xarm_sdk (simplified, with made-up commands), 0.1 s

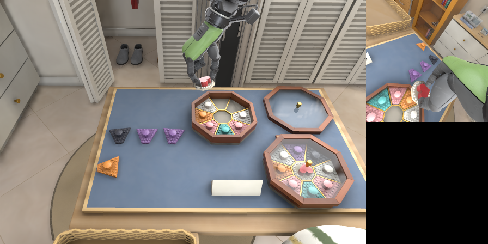R 342 -370 176, 9 17 -98, -10 -98 -18, 14, tips 16 26 124, 16 65 125, 7 45 62, -10 43 56. Base. Camera 795 -650 604, -59 29 -75, 43 90 1
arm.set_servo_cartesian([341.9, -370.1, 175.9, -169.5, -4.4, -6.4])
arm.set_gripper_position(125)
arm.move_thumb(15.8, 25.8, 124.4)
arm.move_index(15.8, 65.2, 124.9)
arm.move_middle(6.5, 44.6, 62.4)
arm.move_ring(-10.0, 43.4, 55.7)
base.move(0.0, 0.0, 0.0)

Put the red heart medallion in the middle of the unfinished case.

arm.set_servo_cartesian([355.4, -346.8, 162.6, -166.9, 0.6, -24.3])
arm.set_gripper_position(3)
arm.move_thumb(17.0, 36.9, 122.1)
arm.move_index(17.2, 54.2, 121.9)
arm.move_middle(6.5, 44.6, 62.3)
arm.move_ring(-10.0, 43.0, 55.7)
base.move(0.1, 0.0, 0.0)
